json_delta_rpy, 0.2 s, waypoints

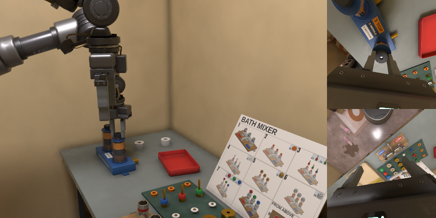R 524 -49 427, 0 0 -100, 0 100 0, 110. L 472 536 153, 0 0 -100, 95 -30 0, 32. Base. Camera 630 -770 623, 2 96 -27, 100 -3 -2

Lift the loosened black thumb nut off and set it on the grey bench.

{"right": {"position": {"x": 0.3, "y": -0.9, "z": -0.1}}, "left": {"position": {"x": 0.4, "y": -0.8, "z": 0.6}, "rotation": {"roll": 0.0, "pitch": 0.0, "yaw": 28.9}, "grip": 0.24}}
